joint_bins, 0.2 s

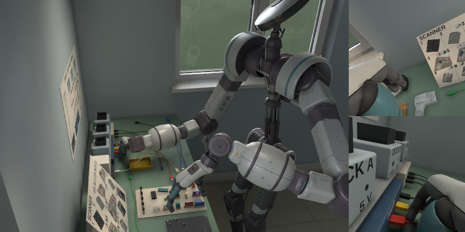R joints 17 17 -2 80 -37 -89 118, 607 -547 737, 30 -33 -90, -38 -90 21, 0, tips 24 45 132, 27 71 134, 9 55 86. L joints 42 57 -38 123 41 -81 48, 605 273 1052, 0 0 -100, -100 0 0, 119, tips 21 14 152, 30 -130 154, 6 -130 154. Torso joints 569. Base. Camera 1071 1057 1911, -40 -78 -49, -89 46 1

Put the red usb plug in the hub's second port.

123 129 130 137 130 126 124 27 128 126 128 127 131 128 129 127 130 128 128 128 129 128 128 128 255 128 128 128 128 128 128 128 128 128 128 128 128 128
